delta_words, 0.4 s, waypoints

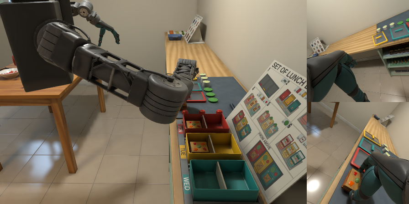R 115 460 913, 0 100 -3, 9 3 100, 35, tips 15 12 124, 15 81 125, 6 43 74, -10 40 66. L -275 258 1331, 0 100 0, -87 0 -49, 96, tips 15 12 123, 21 -106 124, 4 -106 125, -13 -107 122. Base. Camera 495, -1 44 90, 100 3 0

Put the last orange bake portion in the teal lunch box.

R up 8 close 16t501506500i501493500m500500497r500500497 L right 0 B500500500
